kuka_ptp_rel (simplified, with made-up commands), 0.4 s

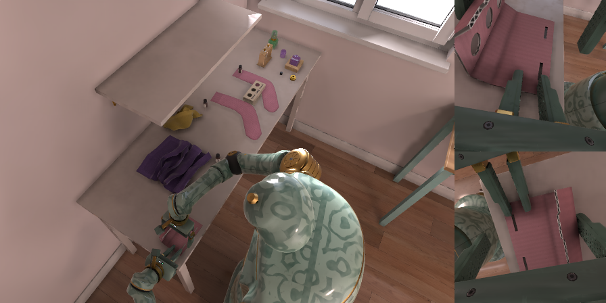R joints 54 18 -64 104 88 -112 31, 427 -8 69, 7 24 -97, 97 -24 1, 110. L joints 43 33 -61 87 -97 66 84, 420 33 18, -16 -82 -56, -98 20 -1, 20. Torso joints 313. Base. Camera 143 293 1226, 17 -53 -83, -94 -33 2

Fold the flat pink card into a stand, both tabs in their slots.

R: PTP_REL {A1 -1.85, A2 0.24, A3 -3.81, A4 7.93, A5 -1.25, A6 -2.31, A7 8.97}
R: GRIP(109.8)
L: GRIP(20.0)
